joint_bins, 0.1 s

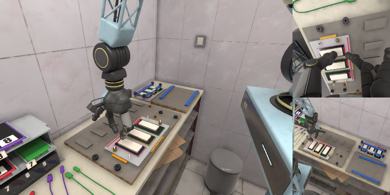R joints -14 33 -12 127 17 22 11, 569 32 88, 0 0 -100, 92 -39 0, 22, tips 0 -24 176, 30 125 157, 0 22 178, -30 121 161. Torso joints 480. Camera 309 418 447, 33 -84 -43, -93 -37 1

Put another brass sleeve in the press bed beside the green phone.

140 128 130 127 125 128 116 39 128 128 128 128 128 128 128 128 128 128 128 128 128
